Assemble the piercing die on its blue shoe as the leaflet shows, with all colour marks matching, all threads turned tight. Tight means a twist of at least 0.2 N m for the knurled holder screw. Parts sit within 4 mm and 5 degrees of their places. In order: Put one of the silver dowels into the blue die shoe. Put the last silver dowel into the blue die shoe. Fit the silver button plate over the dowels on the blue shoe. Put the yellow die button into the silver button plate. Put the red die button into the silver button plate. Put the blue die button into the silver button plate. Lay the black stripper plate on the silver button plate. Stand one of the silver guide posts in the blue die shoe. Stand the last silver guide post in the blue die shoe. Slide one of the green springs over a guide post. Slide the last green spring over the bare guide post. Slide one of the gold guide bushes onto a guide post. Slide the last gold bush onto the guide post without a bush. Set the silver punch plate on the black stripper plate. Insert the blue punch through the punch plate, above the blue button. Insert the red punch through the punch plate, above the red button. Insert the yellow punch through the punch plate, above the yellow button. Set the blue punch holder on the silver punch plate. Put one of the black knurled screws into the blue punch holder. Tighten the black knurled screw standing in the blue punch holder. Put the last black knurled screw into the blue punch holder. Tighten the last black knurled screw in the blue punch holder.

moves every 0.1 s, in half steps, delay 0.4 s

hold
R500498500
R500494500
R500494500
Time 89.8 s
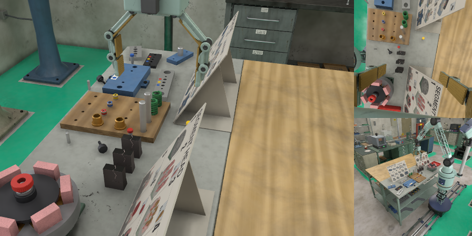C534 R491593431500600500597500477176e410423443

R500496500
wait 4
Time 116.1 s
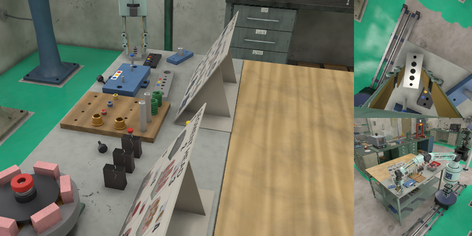C534 R456657624500600500600500509055e398532530

R500440458500506500500
R499468429499510502500
R498484405497512501500
R499490391497514501500
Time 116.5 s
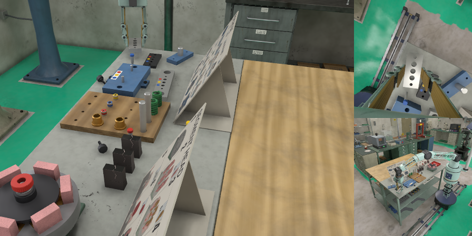C534 R456643624500600501600500509055e397519527

R498490390496514502500
R498490393495514504500
R499492391493514503500
R499492391493514503500
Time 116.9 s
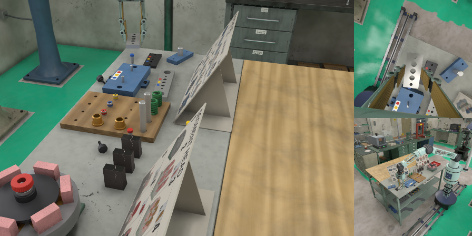C534 R456638608501600502600499501055e397496517

R500494394494516501500
R501496397496514502500
R499498403495512504500
R499498419495510504500
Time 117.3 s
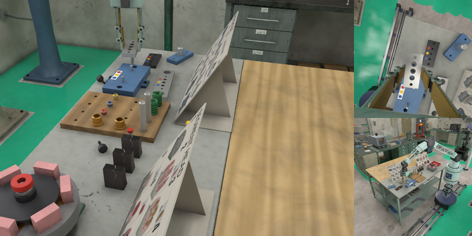C534 R455638585501600502600499491055e399480505

R499502441494508501500
R501508465
R500514486
R499508497497500501500
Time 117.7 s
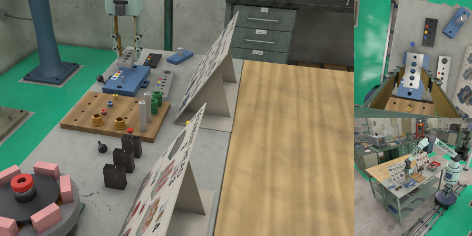C534 R455638565501600502598500482055e400472497

R500500500
hold
hold
R500502500
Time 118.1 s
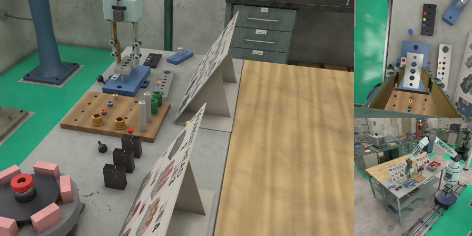C534 R455640556500600500598500478055e402470494

R500510500
R500514500
R498514499
R498516499
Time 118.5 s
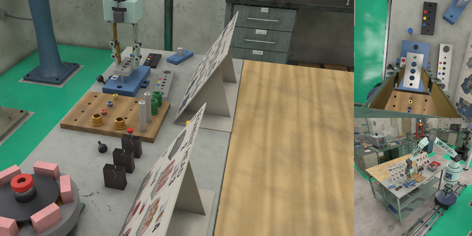C534 R455641557500600500598500478055e402471495

R500522500
R500520500
R500514500
R500506500
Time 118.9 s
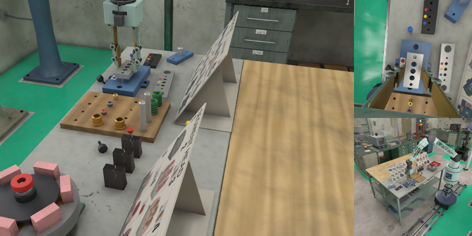C534 R455645556500600500598500478055e403473496

hold
hold
R498504499500500500512
hold
